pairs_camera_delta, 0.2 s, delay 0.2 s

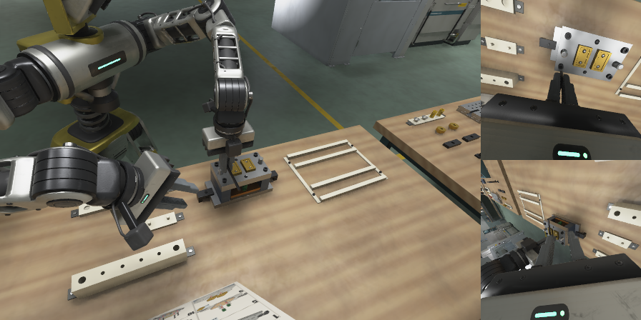R -104 68 475, 50 23 84, -61 78 15, 28. L -36 16 645, -8 70 71, 92 -22 33, 5. Base. Camera 627, 8 -71 -70

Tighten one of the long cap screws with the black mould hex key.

R: position x=+0 y=+0 z=+0 | L: position x=+0 y=+5 z=+3 rotation rx=+0.2 ry=-0.8 rz=-0.9 grip=-5 | base forward=+0 left=+0 turn_left=+0.0
